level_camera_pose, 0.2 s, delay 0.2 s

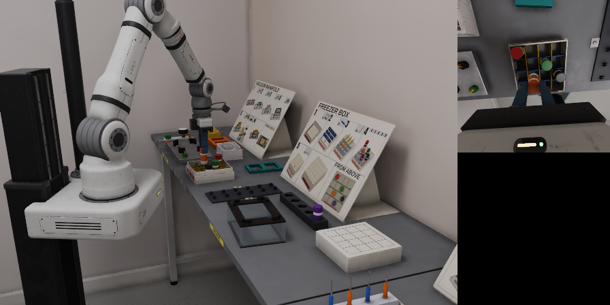R -104 461 1613, -1 100 0, 31 0 -95, 24. Base. Camera 1410, -1 28 96, 100 3 0
R474615653499600500531500405024 B500500500

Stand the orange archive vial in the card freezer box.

R474618653499600500531500405020
